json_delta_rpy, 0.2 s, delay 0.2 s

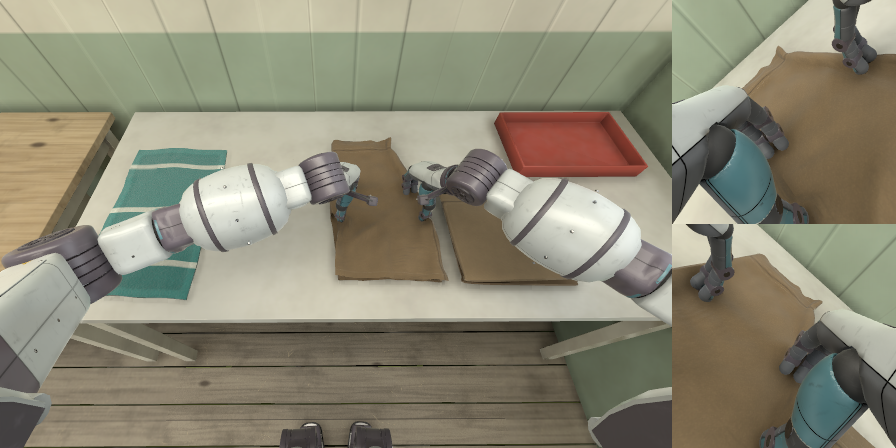R 623 -216 33, 0 0 -100, 97 26 0, 70, tips 21 13 153, 30 103 155, 6 103 154. L 622 -26 31, 0 1 -100, -97 25 0, 71, tips 21 -12 153, 30 -103 155, 6 -103 154. Base. Head 0 58. Camera 131 0 707, 53 0 -85, 0 -100 0

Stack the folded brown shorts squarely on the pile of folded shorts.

{"right": {"position": {"x": 0.0, "y": 0.1, "z": -4.1}}, "left": {"position": {"x": 0.1, "y": 0.1, "z": -3.9}}}
